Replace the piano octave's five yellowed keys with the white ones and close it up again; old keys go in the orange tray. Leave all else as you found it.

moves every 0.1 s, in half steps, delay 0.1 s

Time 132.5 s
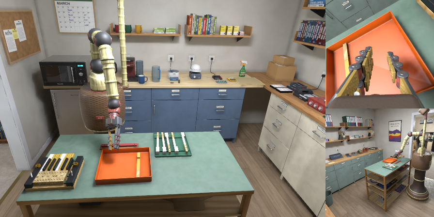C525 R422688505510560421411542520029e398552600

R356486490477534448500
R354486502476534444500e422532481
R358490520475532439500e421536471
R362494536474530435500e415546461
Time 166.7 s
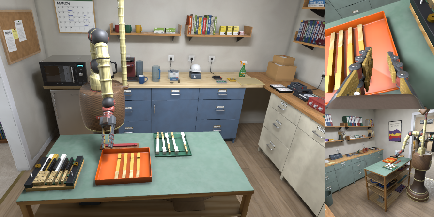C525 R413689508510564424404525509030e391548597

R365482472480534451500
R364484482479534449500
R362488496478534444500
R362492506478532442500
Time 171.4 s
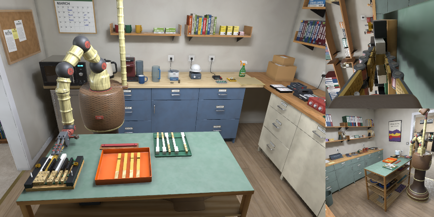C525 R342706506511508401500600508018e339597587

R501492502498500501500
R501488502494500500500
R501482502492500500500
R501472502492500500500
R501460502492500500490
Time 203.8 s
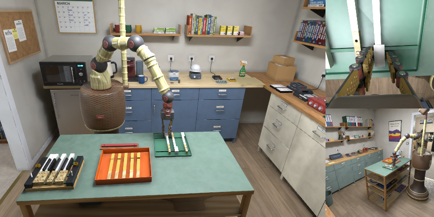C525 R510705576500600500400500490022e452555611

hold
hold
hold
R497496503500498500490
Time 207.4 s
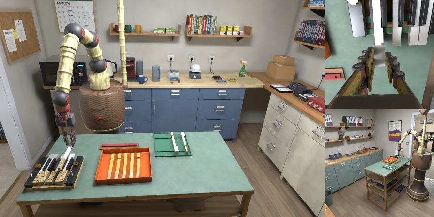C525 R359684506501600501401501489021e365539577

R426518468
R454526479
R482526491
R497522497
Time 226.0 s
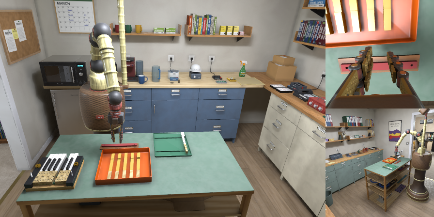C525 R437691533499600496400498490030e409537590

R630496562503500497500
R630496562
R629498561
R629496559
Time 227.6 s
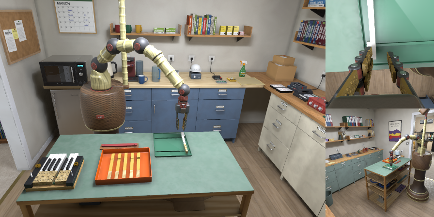C525 R538694579499600499400499491030e461561615

R509512505
hold
hold
hold
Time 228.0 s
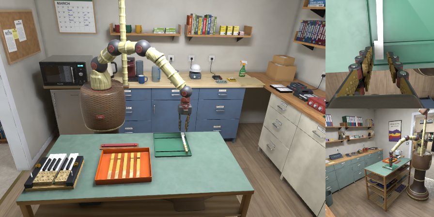C525 R539696579500600499400500491030e462563616

hold
hold
R498508501
R499522502
R499534504502502501500
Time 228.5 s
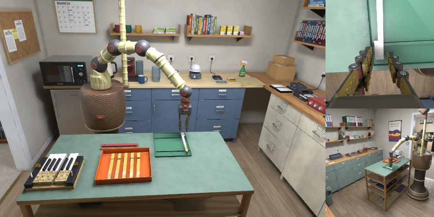C525 R539697579500600500400500491030e463565615

R501532502
R499526502
R498516501501502498485
R495508503
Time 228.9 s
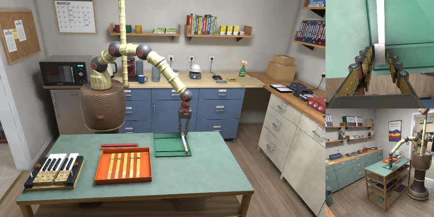C525 R540704579499600501400500492030e465570614

R496500501498498499500
hold
R498496501
hold
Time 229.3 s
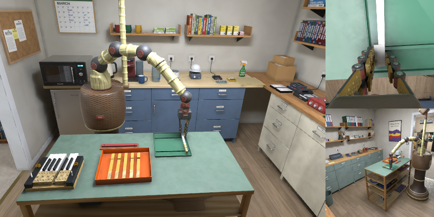C525 R540705579500600500400500492022e465570614

hold
hold
R498496501500500500490
hold
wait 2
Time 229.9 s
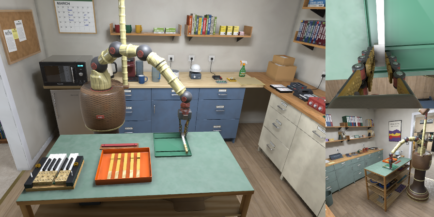C525 R540705579500600500400500492021e465570614

R497496503
hold
hold
R495496503
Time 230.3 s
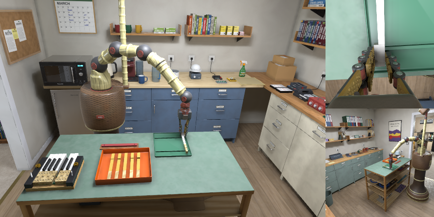C525 R540705579500600500400500492021e465570614

hold
hold
R496480501
R490464499
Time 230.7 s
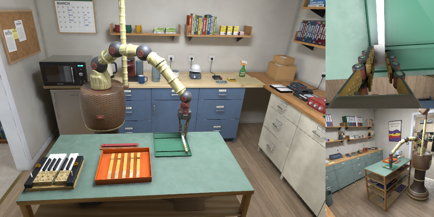C525 R539704579499600500400500492021e464569614

R470450490
R444452479
R414460465
R390472454
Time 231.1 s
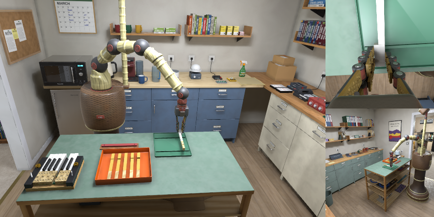C525 R530696575500600500400500492021e458558613

R375482448
R371484447
R369484446
R369486446499498502500
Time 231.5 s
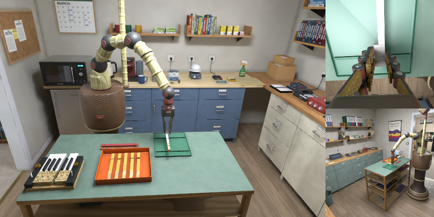C525 R504693564501600500400501492021e444548606

R367486446
R367486446
R367484446
R369484446
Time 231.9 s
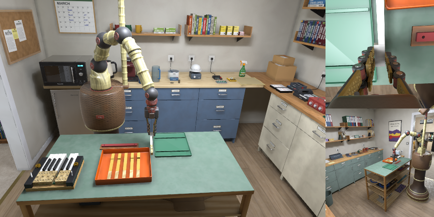C525 R477691552501600500400501491021e430541599

R369484446
R370486445
R370486445
R368486444
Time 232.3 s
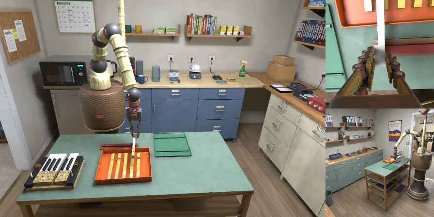C525 R451689541500600500400501491021e415536593

R367484446
R368484444
R370486445499498502500
R370486445
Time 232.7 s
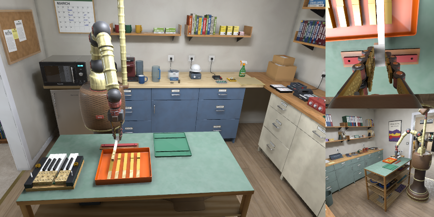C525 R424687530500600501400500490021e400534588

R369486442
R369486442
R368488444
R368488444
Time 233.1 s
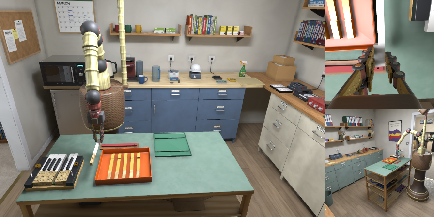C525 R397685518500600501401500490021e386534583

R368490444
R370494443498498499500
R380502447
R395508453
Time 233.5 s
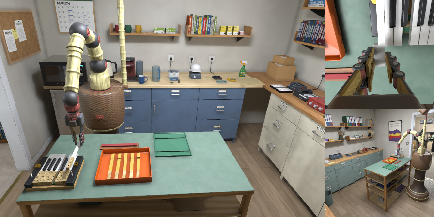C525 R371684507501600501401501489021e371538578

R422516467
R451524481
R477526492
R494522498
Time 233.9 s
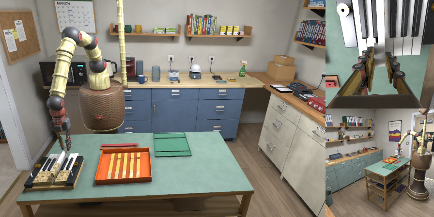C525 R359689502501600500401501489021e365543573

R501514502
hold
hold
hold
hold
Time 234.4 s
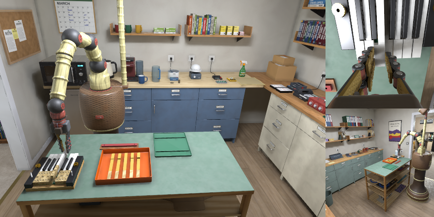C525 R359691502500600500401500489021e365544572

hold
R504498501
hold
hold
hold
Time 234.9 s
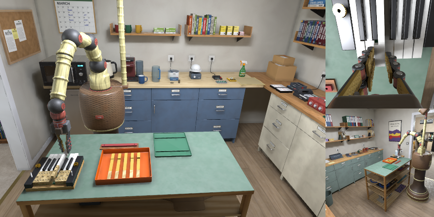C525 R360691502500600500401500489021e365545572

R498500501500502492500
R496506501502502484500
R496510501501502480500
R497512503500502484500
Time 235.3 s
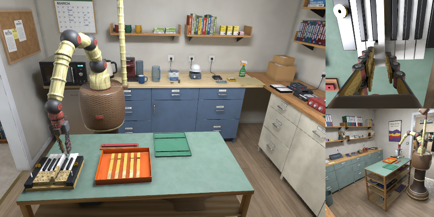C525 R360693501509600501401509490021e362547571

R499510504500502492500
R499506502
R501504502
R501504502
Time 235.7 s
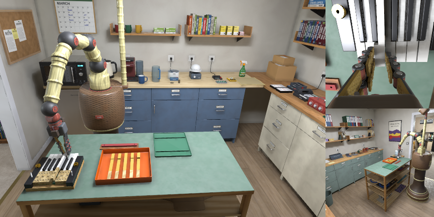C525 R359695501513599502401513491021e360549570

hold
R498500501500498500500
R495500503
R495502503499496502500
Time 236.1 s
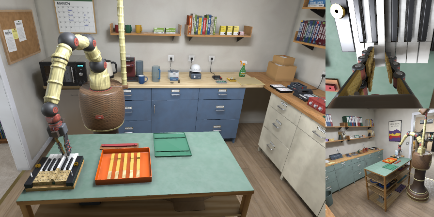C525 R359696501512599502401513490021e360549570

R501502502497498510500
R505502503498500516500
R507502504497502518500
R506502502498502516500
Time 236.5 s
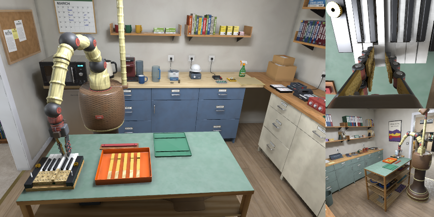C525 R359697501504600501401504490021e364549570

R503500503
R501498502
hold
hold
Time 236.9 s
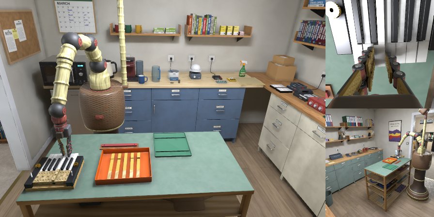C525 R360698501500600500400500490021e365549570

R499498502500500500510
R499500502500500500505
hold
hold
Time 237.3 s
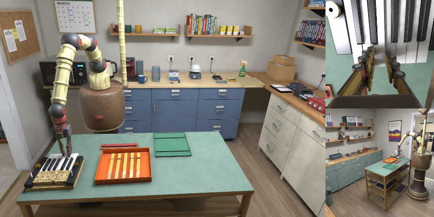C525 R360698501500600500401500490026e365549569

hold
hold
hold
R501498502
hold
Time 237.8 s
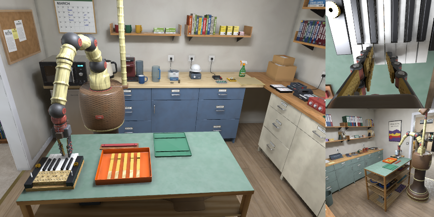C525 R360698501500600500401500490026e365549569

hold
hold
R503482505500498500500
R510468511500492500507
R529460522498478499500
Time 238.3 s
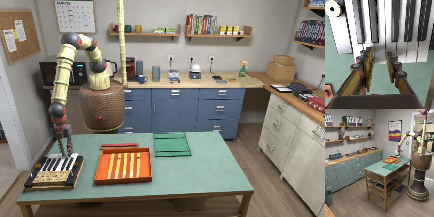C525 R361696502500600500401500488026e366547571

R552464537500464500500
R579474554500446500500
R598486566500430500500
R610498577500422500500
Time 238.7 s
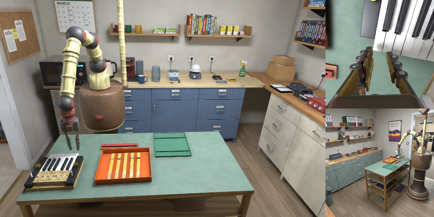C525 R375691512500600500411499454033e374540577

R614502578500420500500
R614504578502418499500
R612508578502418499500
R610510577501418498500
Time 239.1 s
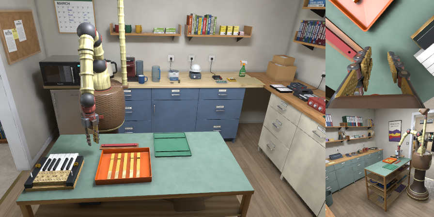C525 R399692527499600500451499413033e388536584

R608514576501420496500
R596516567501430496500
R580522559502442499500
R552522539501460498500
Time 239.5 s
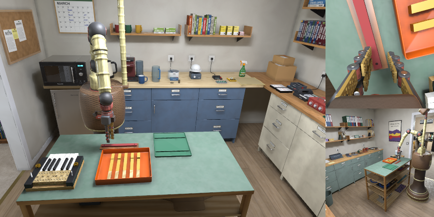C525 R419696541499600499499499400033e400536589

R529520522501476498500
R510512509
hold
R498498501501500498500
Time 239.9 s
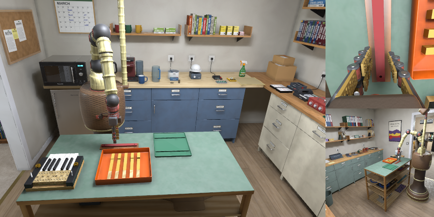C525 R423700544499600500510500400033e404538589

hold
hold
R499496502
hold
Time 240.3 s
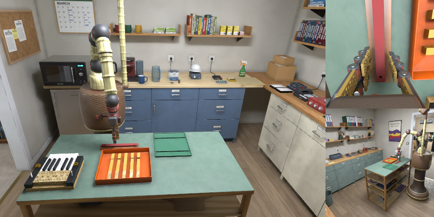C525 R423700544500600500510500401033e403538588

R498502501
R498512501
R495524503
R498530501
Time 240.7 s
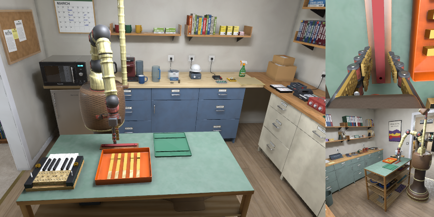C525 R423703544500600500510500401033e404540587

R498528501500502500500
R498518501
R497510503500502500484
R498504501
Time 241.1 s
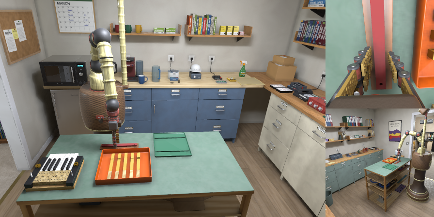C525 R423708544500600500509500400033e405544585

R498500501498498499500
hold
hold
hold
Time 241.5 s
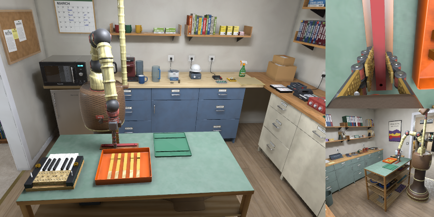C525 R423708544500600500510500400023e405544585

hold
hold
R498496501501500498490
R498494501
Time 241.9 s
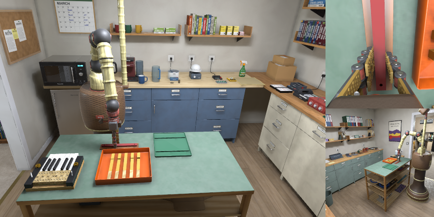C525 R423708544500600500510500400023e405544585

R495480497
R488464491
R473446470
R453442450
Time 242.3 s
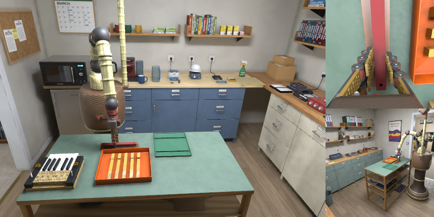C525 R421702541500600500510500400023e402540586

R432442420
R416452403
R409458391
R407466390
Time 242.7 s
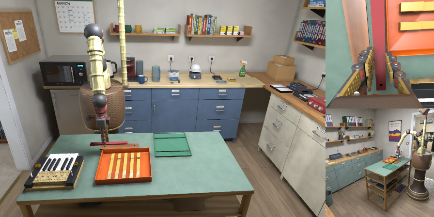C525 R405692522501600501510500400023e391538581

R406472388
R406478388
R404484387498498501500
R404486387
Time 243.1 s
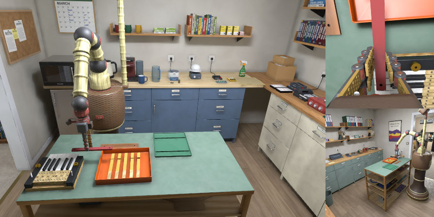C525 R386688499501600501510501401023e380544572

R404488387
R404486387
R403488389
R407488390
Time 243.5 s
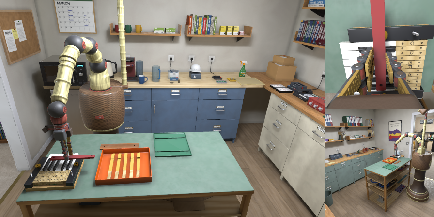C525 R367686476500600501511501401023e369556562

R420496406
R437502425
R460510454
R481510476
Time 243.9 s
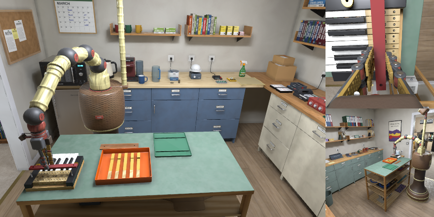C525 R353687459500600501511501401023e362571554

R497508495
hold
R503496503500498500500
R501496502
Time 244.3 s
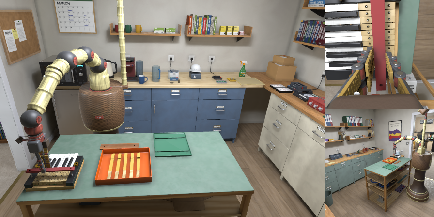C525 R352688458500600500511500401023e362573553

R501498502500500500500
hold
hold
hold
hold
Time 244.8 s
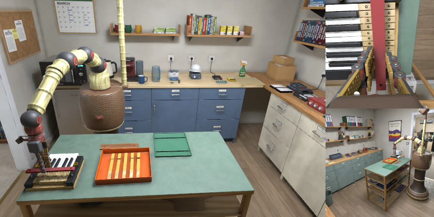C525 R352688458500600500511500401023e362573553

R501494504
hold
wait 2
R501498502
R499502504
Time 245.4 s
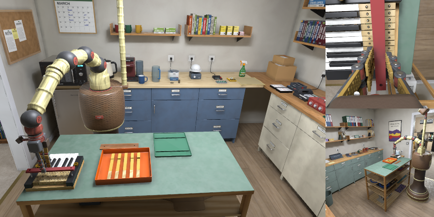C525 R352688458500600500511500401023e362573553

R499506504
R499510504
R501516502499500502500
R501520504
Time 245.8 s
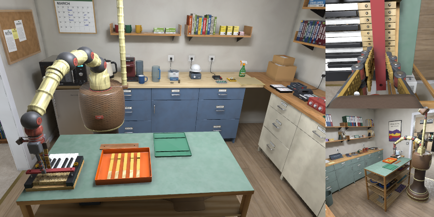C525 R352691458500600500511500401023e362575553

R501524504
R499522504
R499518502
R501512502
